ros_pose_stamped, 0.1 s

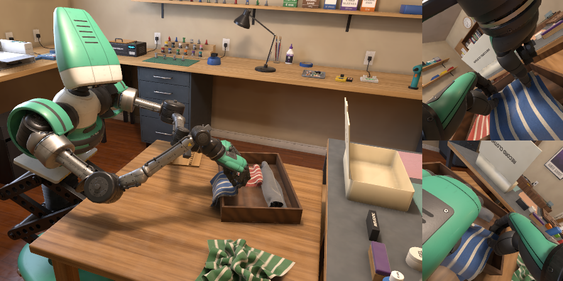R 737 -90 841, 9 7 -99, 96 24 10, 0, tips 16 42 122, 23 57 124, 6 57 124, -10 43 56, -22 42 51. L 713 -5 850, 53 13 -84, -81 -20 -55, 0, tips 16 -40 123, 24 -55 125, 5 -55 125, -11 -43 56, -22 -42 51. Base. Camera 846 -1022 1425, -19 89 -42, 97 23 4
right_pose: {position: {x: 0.7367, y: -0.0900, z: 0.8411}, orientation: {x: 0.613, y: 0.788, z: 0.054, w: 0.015}}
right_gripper: {position: 0.0000}
right_thumb: {thumb_x: 0.0159, thumb_y: 0.0420, thumb_z: 0.1225}
right_index: {index_x: 0.0232, index_y: 0.0568, index_z: 0.1245}
right_middle: {middle_x: 0.0064, middle_y: 0.0568, middle_z: 0.1241}
right_ring: {ring_x: -0.0102, ring_y: 0.0431, ring_z: 0.0557}
right_little: {little_x: -0.0221, little_y: 0.0416, little_z: 0.0506}
left_pose: {position: {x: 0.7133, y: -0.0052, z: 0.8504}, orientation: {x: -0.755, y: 0.590, z: -0.179, w: 0.224}}
left_gripper: {position: 0.0000}
left_thumb: {thumb_x: 0.0162, thumb_y: -0.0399, thumb_z: 0.1229}
left_index: {index_x: 0.0237, index_y: -0.0549, index_z: 0.1251}
left_middle: {middle_x: 0.0053, middle_y: -0.0546, middle_z: 0.1249}
left_ring: {ring_x: -0.0105, ring_y: -0.0425, ring_z: 0.0559}
left_little: {little_x: -0.0220, little_y: -0.0422, little_z: 0.0511}
base: {forward: 0.0000, left: 0.0000, turn_left: 0.000}

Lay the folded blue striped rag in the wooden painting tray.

right_pose: {position: {x: 0.7508, y: -0.0865, z: 0.8300}, orientation: {x: 0.613, y: 0.788, z: 0.059, w: 0.013}}
right_thumb: {thumb_x: 0.0168, thumb_y: 0.0547, thumb_z: 0.1174}
right_index: {index_x: 0.0220, index_y: 0.0497, index_z: 0.1217}
right_middle: {middle_x: 0.0059, middle_y: 0.0508, middle_z: 0.1211}
right_ring: {ring_x: -0.0107, ring_y: 0.0426, ring_z: 0.0562}
right_little: {little_x: -0.0216, little_y: 0.0417, little_z: 0.0510}
left_pose: {position: {x: 0.7280, y: -0.0017, z: 0.8386}, orientation: {x: -0.754, y: 0.591, z: -0.181, w: 0.223}}
left_thumb: {thumb_x: 0.0172, thumb_y: -0.0545, thumb_z: 0.1171}
left_index: {index_x: 0.0219, index_y: -0.0468, index_z: 0.1219}
left_middle: {middle_x: 0.0052, middle_y: -0.0473, middle_z: 0.1213}
left_ring: {ring_x: -0.0108, ring_y: -0.0428, ring_z: 0.0556}
left_little: {little_x: -0.0216, little_y: -0.0421, little_z: 0.0511}
